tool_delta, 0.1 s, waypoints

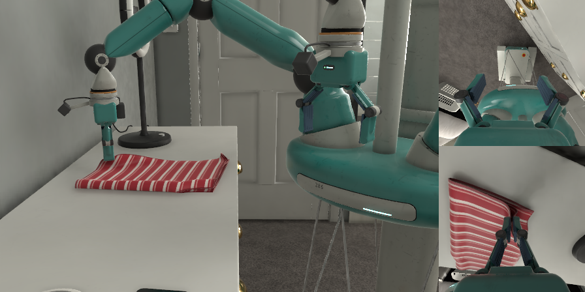R -281 280 980, 0 100 0, -29 0 96, 4. L 180 155 626, 0 100 0, -68 0 73, 96. Camera 1127, 0 26 97, 100 1 0

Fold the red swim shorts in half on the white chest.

R497473448501500499501 L499500500500500500500
